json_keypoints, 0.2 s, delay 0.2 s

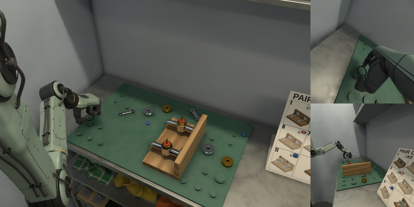R 436 306 48, 0 0 -100, 100 1 0, 19, tips 23 30 129, 23 82 131, 8 54 75, -13 51 67. Base. Camera 7 -443 841, 56 49 -66, 64 -77 -3
{"arm": {"points": [435.9, 305.4, 168.2, 416.5, 305.8, 48.1, 455.8, 306.0, 48.2], "thumb": [22.9, 29.6, 128.9], "index": [23.1, 82.0, 131.1], "middle": [8.2, 53.9, 75.3], "ring": [-13.4, 51.4, 67.1]}, "base": [0.0, 0.0, 0.000]}

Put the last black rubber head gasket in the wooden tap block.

{"arm": {"points": [461.7, 257.8, 217.5, 449.8, 258.1, 97.5, 473.8, 258.2, 97.5], "thumb": [23.1, 33.0, 127.7], "index": [23.8, 76.8, 129.2], "middle": [8.2, 53.1, 75.9], "ring": [-13.4, 50.5, 67.7]}, "base": [0.2, 0.0, 0.000]}
